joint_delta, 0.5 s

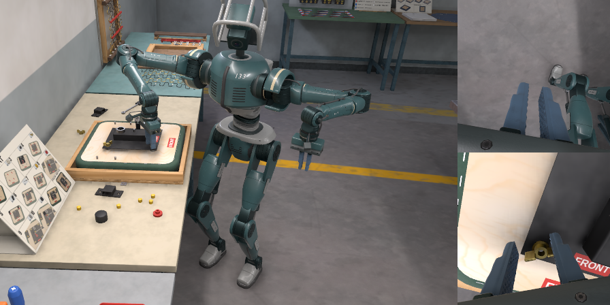R joints 110 51 -121 119 -86 71 89, 393 -212 110, 0 0 -100, -42 -91 0, 39. L joints 72 102 -67 120 97 -94 26, 295 453 187, -1 -1 -100, 11 -99 1, 14. Torso joints 398. Base. Camera 1635 917 1030, -75 -44 -50, -53 85 4

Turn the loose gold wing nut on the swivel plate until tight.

R495462513556487494515501 L500500500500500500499500 B500500500
